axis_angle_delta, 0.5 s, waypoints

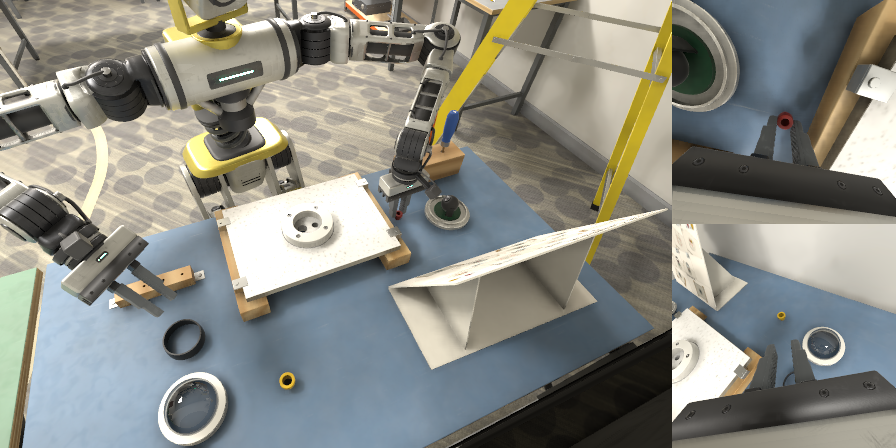R 451 -292 198, 63 43 -64, 57 -82 1, 21. L 386 264 28, 0 0 -100, -12 -99 0, 20. Base. Camera 814 -197 705, -54 34 -77, 53 85 1

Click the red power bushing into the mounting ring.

right position: 0.0 0.0 0.0
left position: 0.0 -0.1 2.2; rotation: 0.74 0.55 0.38 0.6; gripper: 0.0
base: 0.0 0.0 0.0
